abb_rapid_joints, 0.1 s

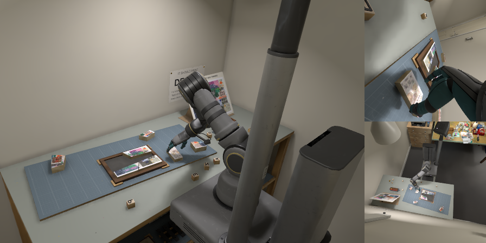R joints -12 51 -47 113 -81 -71 0, 475 -100 51, 44 -11 -89, 25 97 0, 40, tips 12 3 104, 12 75 105, 5 36 62. Torso joints 591. Base. Camera -281 602 738, 64 -62 -46, -67 -74 7
MoveAbsJ [-11.6,50.7,-47.1,113.2,-81.5,-71.3,0.5], vmax, fine, tool0;
g_MoveTo 40.0;
Set_thumb [12.2,3.2,104.4];
Set_index [12.5,75.2,105.3];
Set_middle [5.2,36.3,62.4];
Set_torso [591.2];
Set_base [0.0,0.0,0.0];

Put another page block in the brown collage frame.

MoveAbsJ [-9.6,54.2,-44.8,110.9,-79.1,-70.9,-1.0], vmax, fine, tool0;
g_MoveTo 30.0;
Set_thumb [12.2,8.2,104.4];
Set_index [12.5,69.8,105.3];
Set_middle [5.2,36.3,62.5];
Set_base [0.0,0.1,0.0];
